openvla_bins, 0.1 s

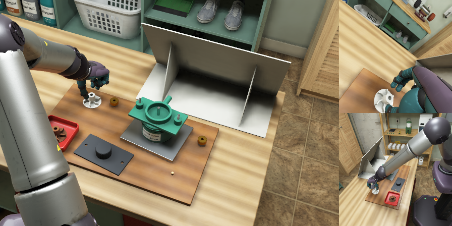R -237 -69 1260, -6 68 73, 41 -65 64, 36, tips 15 21 125, 24 72 126, 7 72 125, -9 40 66, -21 39 60. Base. Camera 1836, 6 -68 -73

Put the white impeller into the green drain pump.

128 130 131 129 128 128 64 128 128 128 128 128 128 128 128 128 128 128 128 128 128 128 128 128 128
